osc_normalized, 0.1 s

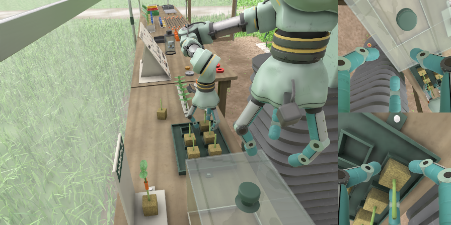R 365 -75 43, 0 0 -100, -100 -1 0, 49, tips 0 -32 146, 29 16 146, -28 16 146. L 346 335 289, 0 0 -100, 100 1 0, 54, tips 0 35 147, 30 -18 147, -31 -17 147. Base. Camera 520 596 539, -3 -84 -54, -99 8 -7

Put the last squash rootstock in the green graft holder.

[0.000, 0.000, 0.000, 0.000, 0.000, 0.000, 0.25, 0.000, 0.000, 0.000, 0.000, 0.000, 0.000, 0.000, 0.000, 0.000, 0.000, 0.000, 0.000, 0.000, 0.000, 0.000, 0.24, 0.000, 0.000, 0.000, 0.000, 0.000, 0.000, 0.000, 0.000, 0.000, 0.000, 0.000, 0.000]
